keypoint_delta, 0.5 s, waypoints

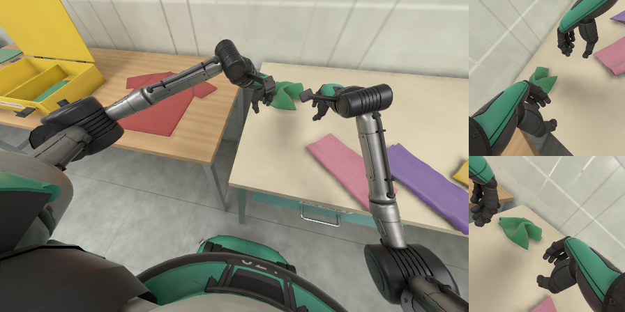R 260 362 412, 4 96 28, 22 -29 93, 35, tips 15 22 124, 21 72 125, 4 72 125, -13 72 122, -27 75 109. L 83 358 441, 6 100 5, -73 8 -68, 35, tips 15 -22 125, 21 -72 126, 4 -72 126, -13 -73 121, -28 -74 109. Base. Head 14 49. Camera 1265, -3 83 55, 100 4 0

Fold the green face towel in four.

R478539603501490554475472539t500500500i500500500m500500500r500500500l500500500 L452510528500500495496499511t500501500i500500500l500501500 B500500500
